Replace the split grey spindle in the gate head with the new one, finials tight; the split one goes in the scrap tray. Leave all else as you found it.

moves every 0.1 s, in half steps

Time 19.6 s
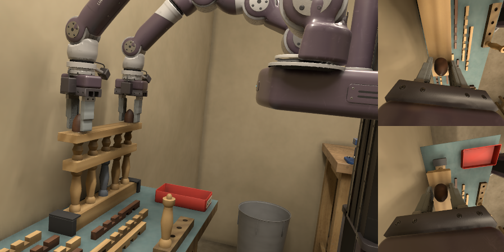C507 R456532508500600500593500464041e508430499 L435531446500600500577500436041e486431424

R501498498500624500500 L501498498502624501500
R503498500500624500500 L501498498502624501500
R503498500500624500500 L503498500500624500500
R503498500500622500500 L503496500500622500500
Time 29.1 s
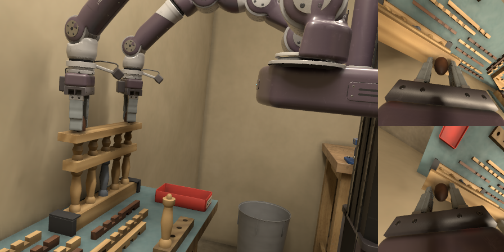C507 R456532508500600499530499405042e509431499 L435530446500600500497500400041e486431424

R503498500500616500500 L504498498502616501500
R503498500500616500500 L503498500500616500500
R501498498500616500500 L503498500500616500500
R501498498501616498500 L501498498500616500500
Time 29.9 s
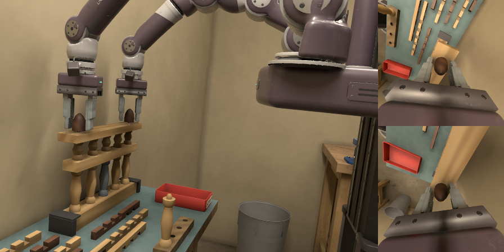C507 R456532508500600500402500482042e509431498 L435530446500600500401500515041e486431424

R503498500500616500500 L501498498502616501500
R500498500502616501500 L503498500500616500500
R501498498502616501500 L503498500500616500500
R503498500502600501460 L503498500502600501460
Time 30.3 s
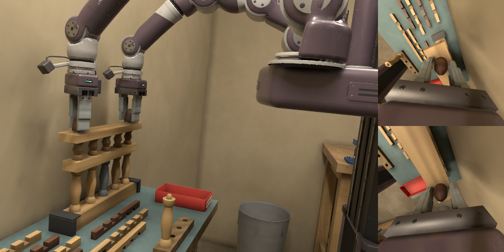C507 R456532508500600500421500561042e509431498 L435530446500600500445500584041e486431424

R503498500500522500500 L501496498502522501500
R503498500499434502500 L501496498500434500500
R503498500499388502500 L503498500498388499500
R503498500500378500500 L503500500498380499500
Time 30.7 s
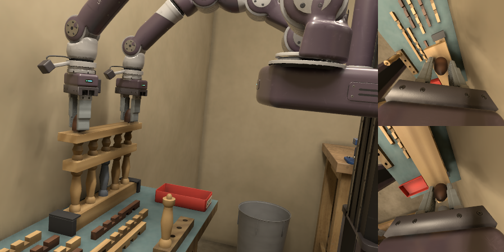C507 R456532508500600500409500541031e509431498 L435530446500600501427500568030e486431424

R503498500500380500500 L503498500499380502500
R503498500500380500500 L503498500498380499500
R503498500500378500500 L503498500498378499500
R503498500500378500500 L503498500500378500500
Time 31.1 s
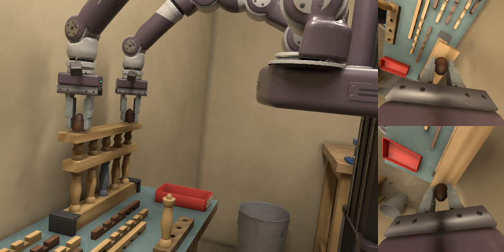C507 R456531508500600500410500456031e509430498 L435530446500600501401500488030e486431424

R503498500500380500500 L503498500500380500500
R503498500500380500500 L503498500498380499500
R503498500500378500500 L503498500498378499500
R503498500500380500500 L503498500500380500500
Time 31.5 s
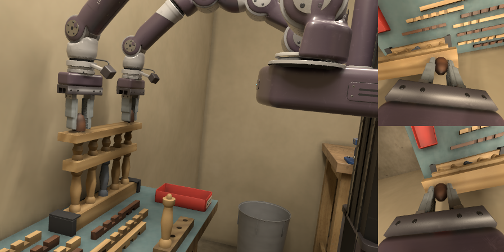C507 R456531508500600500476499403031e509430498 L435530446500600501446500416030e486431424

R503498500500380500500 L503498500500380500500
R503498500500380500500 L503498500498380499500
R503498500500380500500 L503498500498380499500
R503498500501378498500 L503498500498378499500
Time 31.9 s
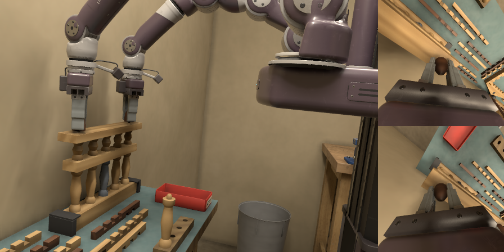C507 R456531508500600499560500420031e509430498 L435530446500600501531501405030e486431424

R503498500500380500500 L503498500498380499500
R503498500500380500500 L503498500498380499500
R503498500500382500500 L503498500498382499500
R503498500500378500500 L503498500498380499500
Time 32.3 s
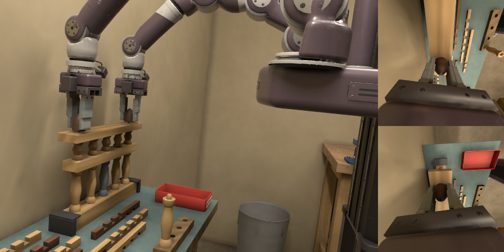C507 R456531508500600500600500494031e509430498 L435530446500600501593501462030e486431423

R503498500500380500500 L503498500498380499500
R503498500500388500500 L503498500498388499500
R503498500500430500500 L503498500498428499500
R503498500500472500500
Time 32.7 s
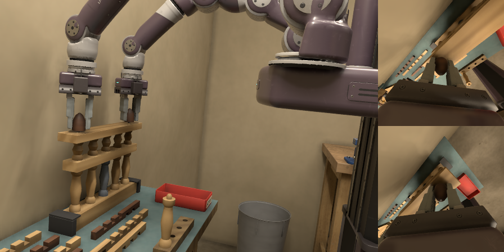C507 R456531508500600500578500563031e509430498 L435530446500600500594500534030e486431424

hold
L503498500500500500500
hold
hold
R503498500500550500510 L503498500500548500511
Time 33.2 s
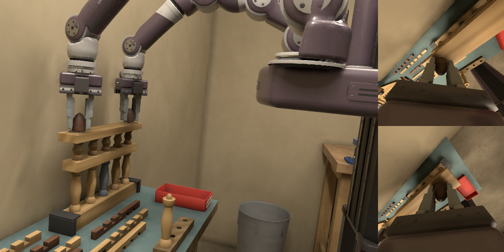C507 R456531508500600500578500562031e509430498 L435530446500600500594500533032e486431424

R503498500500598500500 L503498500500598500500
R503498500500618500500 L503498500501618498500
R503498500500620500500 L503498500501620498500
R501498498500622500500 L501498498502620501500
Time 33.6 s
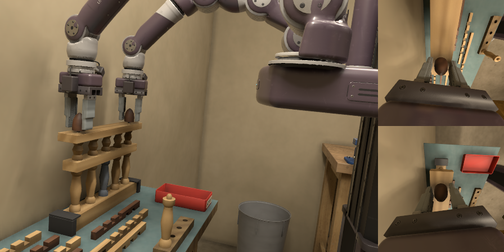C507 R456531508500600499598500482041e509430498 L435530446500600500587500451041e486431424

R501498498500620500500 L501498498502620501500
R503498500500620500500 L503498500500622500500
R503498500500620500500 L503498500500622500500
R503498500500620500500 L503498500500620500500
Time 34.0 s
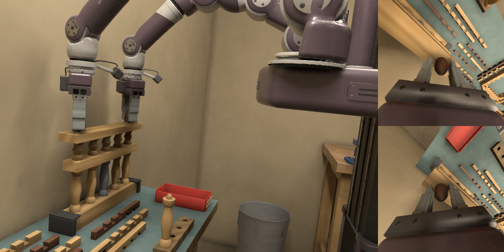C507 R456531508500600500549500413041e509430498 L435530446500600500518500402041e486431424

R503498500500620500500 L502498497500618500500
R503498500500620500500 L503498500500620500500
R501498498500618500500 L503498500503618500500
R501498498500620500500 L503498500503620500500
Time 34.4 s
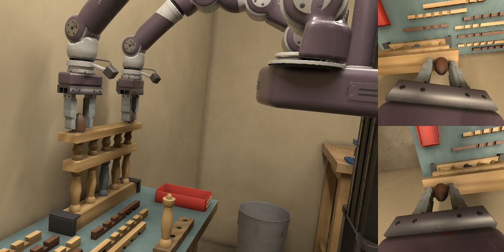C507 R456531508500600500465500406041e509430498 L435530446500600501436501423041e486431424

R503498500500620500500 L502498497500620500500
R503498500500622500500 L501498498499622502500
R503498500500622500500 L503498500502620501500
R503498500500620500500 L503498500502620501500
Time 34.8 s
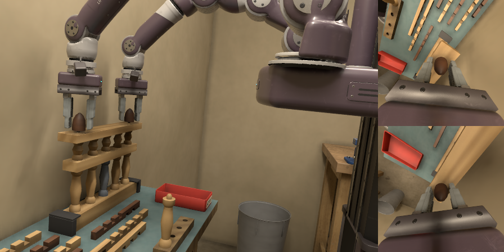C507 R456531508500600500410500457041e509431498 L435530446500600501401500489041e486431424

R503498500502620501500 L503498500500622500500
R501498498502620501500 L503498500500620500500
R502498497500620500500 L503498500502620501500
R503498500500620500500 L501498498502620501500
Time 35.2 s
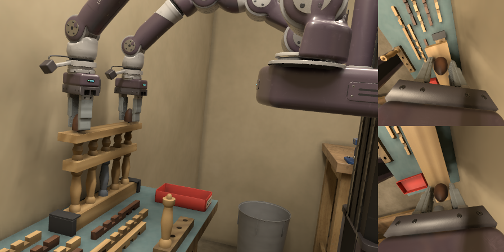C507 R456531508501600499415501552041e509431498 L435530446500600501436499577041e486431424

R503496500502604501460 L501498498500604500460
R503496500502524501500 L503498500500524500500
R501498498500434500500 L503498500500434500500
R503498500498388499500 L503498500500388500500
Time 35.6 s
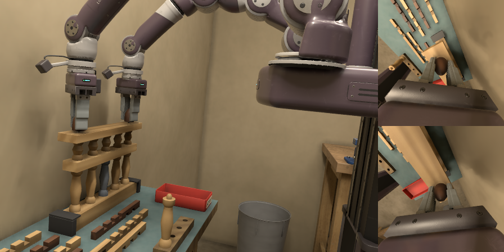C507 R456531508500600500420500560030e509431498 L435530446500600500444500583030e486431424

R503498500500380500500 L503498500499378502500
R503498500500380500500 L503498500500380500500
R503498500498380499500 L503498500500382500500
R503498500498380499500 L503498500500380500500
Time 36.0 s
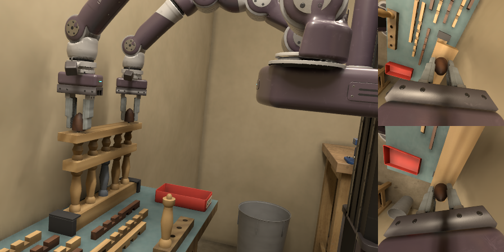C507 R456531508500600500406500466030e509430498 L435530446500600501400500499030e486431423

R503498500498380499500 L503498500498378499500
R503498500500380500500 L503498500498380499500
R503498500500378500500 L503498500500380500500
R503498500500378500500 L503498500500378500500
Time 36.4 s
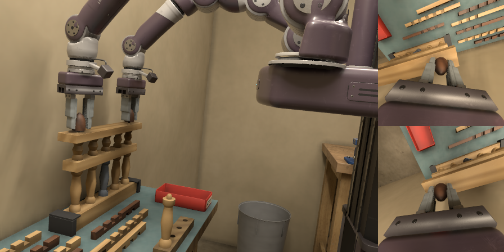C507 R456531508500600500456500410030e509430498 L435530446500600501429500430030e486431424

R503498500500380500500 L503498500500380500500
R503498500500380500500 L503498500500380500500
R503498500500380500500 L503498500498380499500
R503498500500380500500 L503498500498380499500
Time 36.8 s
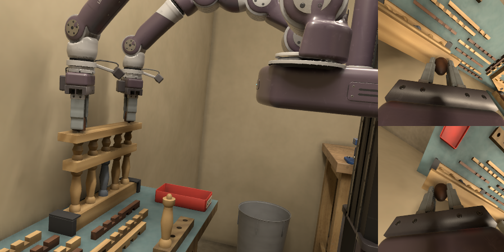C507 R456531508500600500551500414030e509430498 L435530446500600501519501402030e486431423

R503498500500382500500 L503498500498380499500
R503498500500380500500 L503498500498378499500
R503498500500378500500 L501496498498380499500
R503496500500380500500 L501496498498382499500
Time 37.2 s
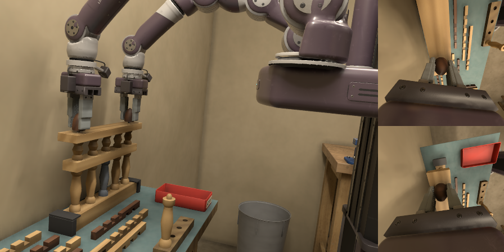C507 R456531508500600499599500484030e509430498 L435530446500600501588500452030e486431423

R503494500500380500500 L503494500498380499500
R503492500500380500500 L503492500498378499500
R503492500500386500500 L503492500499386502500
R501494498500428500500 L503494500499430502500
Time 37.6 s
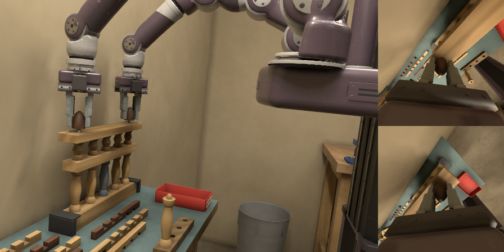C507 R456530508500600499579500561030e510430498 L435529446500600500595500532030e487430423

L503498500500474500500
hold
hold
R503494500500520500500 L503492500500520500500
